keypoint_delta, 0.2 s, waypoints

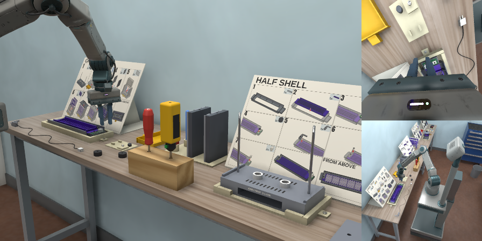R -282 371 1363, 1 100 2, -89 1 -45, 19. Base. Camera 442, 0 26 97, 100 1 0

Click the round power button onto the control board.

R532499471502501484494500512
